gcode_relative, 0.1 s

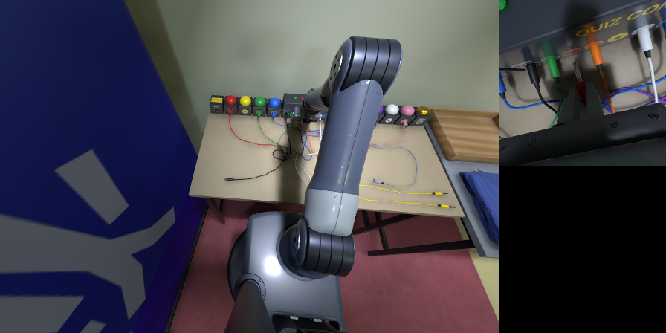R 631 -32 40, 35 1 -94, 1 -100 -1, 12. Base. Head 5 62. Camera 6 159 729, 47 4 -88, 9 -100 0

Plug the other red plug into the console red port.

G91 G1 X2.4 Y0.3 Z-0.7 A0.0 B0.3 C0.0 S0.1
